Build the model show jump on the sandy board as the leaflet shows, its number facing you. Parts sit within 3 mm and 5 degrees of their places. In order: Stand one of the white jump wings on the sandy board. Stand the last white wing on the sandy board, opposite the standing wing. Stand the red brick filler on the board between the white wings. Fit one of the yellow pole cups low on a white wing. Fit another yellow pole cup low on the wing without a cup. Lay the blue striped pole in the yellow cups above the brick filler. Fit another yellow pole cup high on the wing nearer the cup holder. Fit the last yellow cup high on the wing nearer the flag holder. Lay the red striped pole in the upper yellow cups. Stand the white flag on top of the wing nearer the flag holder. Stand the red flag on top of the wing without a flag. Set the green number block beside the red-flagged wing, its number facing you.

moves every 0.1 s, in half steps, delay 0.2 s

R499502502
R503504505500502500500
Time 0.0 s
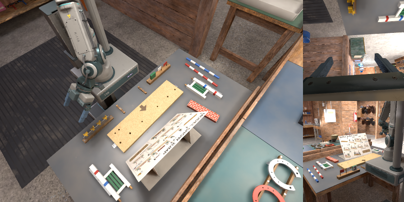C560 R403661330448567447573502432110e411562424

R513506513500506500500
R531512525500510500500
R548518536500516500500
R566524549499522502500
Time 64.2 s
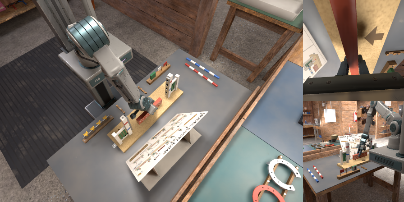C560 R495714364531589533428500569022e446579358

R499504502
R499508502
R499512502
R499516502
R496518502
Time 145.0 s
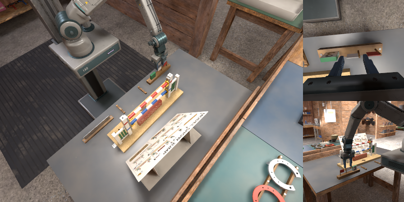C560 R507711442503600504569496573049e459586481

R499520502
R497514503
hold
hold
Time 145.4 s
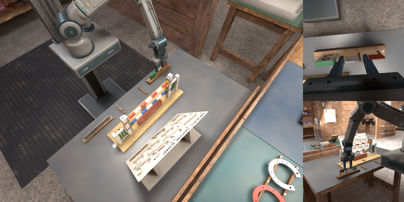C560 R507716443503600504569495573049e462590480

hold
hold
R497502500500500500460
R497502500500500500460
R497502500500500500460
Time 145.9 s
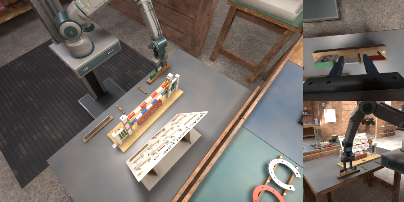C560 R507717443503600504569495573049e462590480

R499502502500500500490
R499500502500500500490
R499496502500500500490
R499490502
R497478500
R497470500
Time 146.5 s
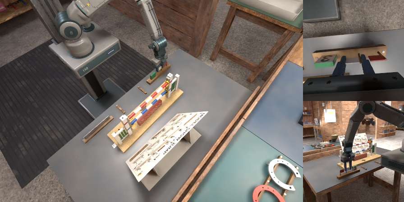C560 R507717443503600504569495573038e462590480

R498462499501498498500
R501458498498494499500
R502460494498484499500
R504466493500476500500
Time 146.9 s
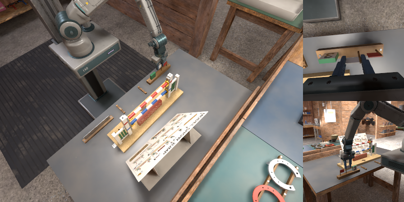C560 R507711443503600504568495573038e460586480

R505470484500470500500
R507472482500464500500
R507474482498460499500
R507476482501460498500
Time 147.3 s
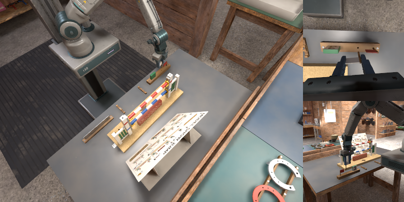C560 R508704441503600504557495582038e457581478

R506476479501460498500
R506476479500460500500
R507474482498460499500
R505474484498460499500
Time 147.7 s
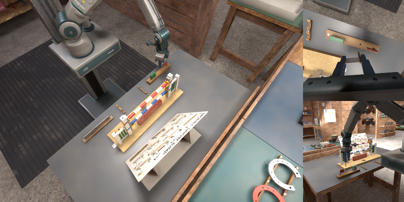C560 R510698436502600505532495595038e457577473

R505474481498460499500e509500474
R505474478500460500500e509500474
R506476479500460500500
R506476479501460498500
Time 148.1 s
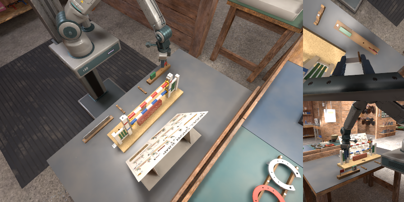C560 R511694433502600504507496600038e456574469

R505474481500460497500
R505472481498460499500
R505474481498460499500
R505474478500460500500
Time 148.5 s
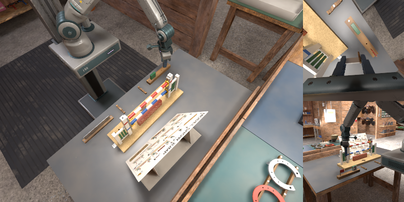C560 R513688428501600504475496597038e455571465

R503474477500460500500
R504474480500460500500
R505476481498460499500
R505474478498460499500
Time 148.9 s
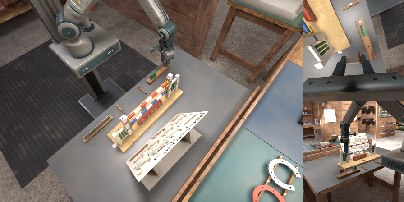C560 R515682423500600504449497586038e453568460

R505474478500460500500
R505474478501460498500
R505474478500460497500
R505472478498460499500
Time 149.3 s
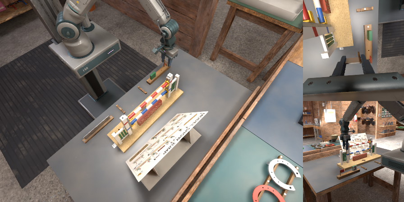C560 R516677419500600503427498568038e452566455

R504472480500460500500
R505472478500460500500
R503472477498460499500
R503472477498462499500
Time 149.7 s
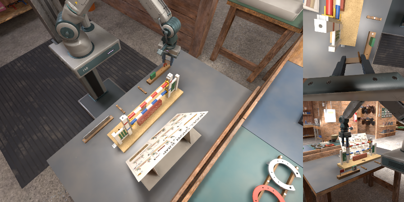C560 R517671414500600503411499545038e451564451

R503474477498462499500
R503474477500460500500
R503472477500460500500
R502472478500460500500
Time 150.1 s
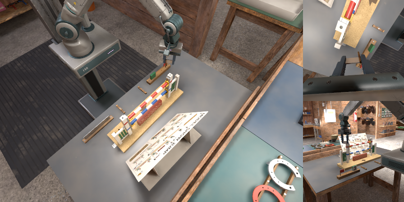C560 R519665409500600502402499519038e449562446

R504474480498460499500
R501476480498460499500
R501476480498460499500
R501476480501460498500
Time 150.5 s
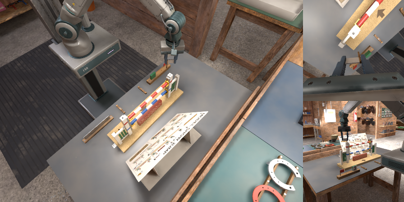C560 R520660404500600501400500490038e447561442

R501476480500460500500e512516476
R501478480498460499500
R501478480498460499500
R501480477498460499500
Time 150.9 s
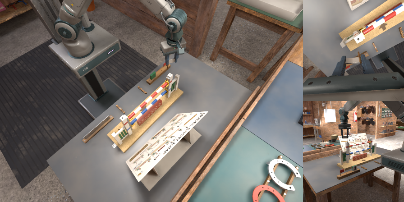C560 R520654400500600501407500462038e446560438

R501486477500462500500
R501494480500466500500
R501502486500474500500
R499510489498482499500
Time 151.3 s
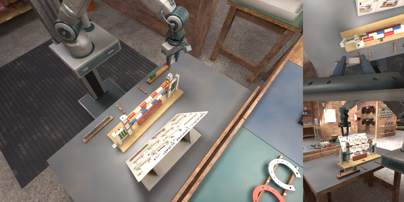C560 R521650395501600500421500438038e445560435

R499516494498490499500
R497516497
R497510500500498500500
hold
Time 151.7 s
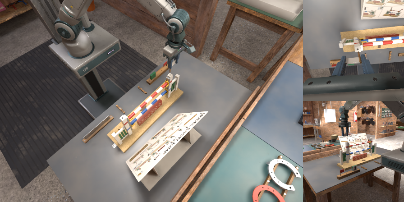C560 R522652392501600499431500428038e445561432

hold
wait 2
R499506502
R500510503498502499500
R500514503
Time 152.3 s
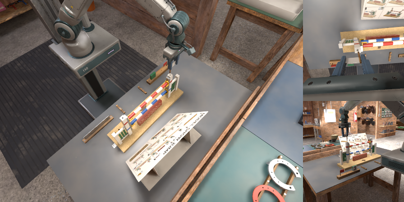C560 R522653392501600499432500427038e446561432

R499516504
R499518502
R497518500
R497520500
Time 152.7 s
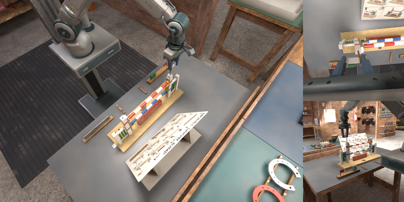C560 R522655392501600499431500427038e447562432

R497520503
R497518503
R497514503
hold
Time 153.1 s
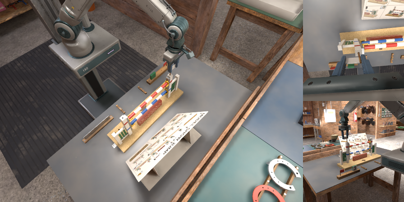C560 R522659392501600499431500428038e448563432

R496504502
hold
hold
R499504502500500500529
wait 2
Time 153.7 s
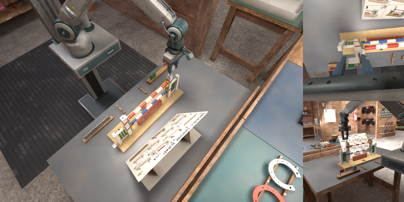C560 R522660392502600499431500428038e448563432

R496502502
R496498502
R496490502
R497482503
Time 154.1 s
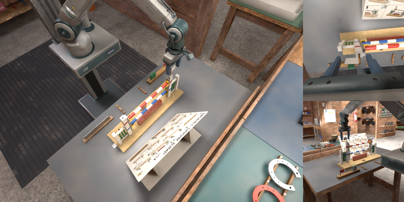C560 R522661392501600499431500427067e448564432

R495474506498500499500
R492476516498500496500
R488488531497500495500
R484512551495500493500
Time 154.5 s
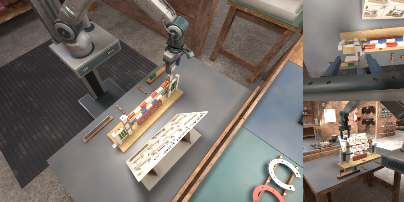C560 R522658393502600499431500427067e447562432

R484538570494500492500
R485558581492500491500
R489568589490500490500
R492572592492500488500
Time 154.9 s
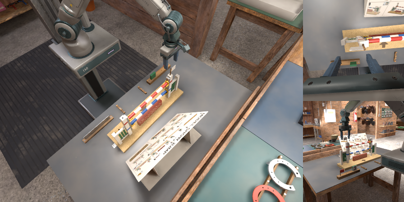C560 R520659402506600496431501428067e443558438

R494572593492500488500
R494572593492500488500
R493572595490500490500
R491570593490500490500
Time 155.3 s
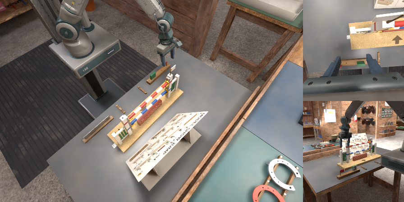C560 R518673420514599490431502428067e444558449

R489570592492500488500
R489570589493500489500
R490570585493500489500
R493566572494500492500
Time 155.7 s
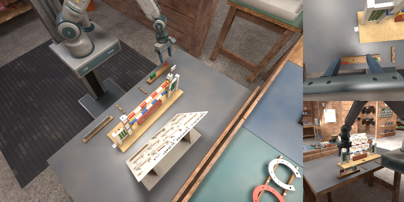C560 R517688438521596484431503428067e448563464

R495560553495500493500
R499546530497500495500
R501532514
R501518506
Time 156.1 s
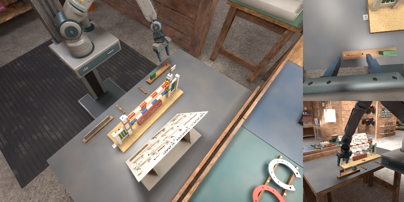C560 R516701453527594480431504427067e450573480

hold
hold
hold
R499506502500500500483
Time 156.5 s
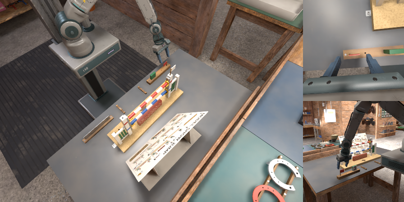C560 R516706455528594479431504427067e452576482

R500514500
R503522497498500499500
R504530495
R504532495
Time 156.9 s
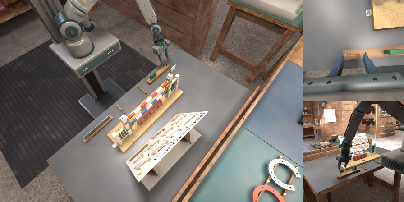C560 R517707454528594479431504427050e453577482

R504532498
R503530500
R503526500
R501520498
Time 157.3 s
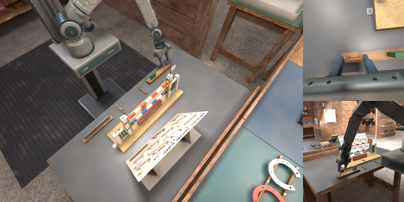C560 R518713453528594479431504427050e456582482

R501512498
R497508500
hold
hold
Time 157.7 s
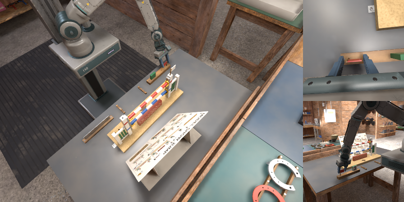C560 R518717453528594479431504427050e458585482

R499500502
hold
hold
hold
R500500500
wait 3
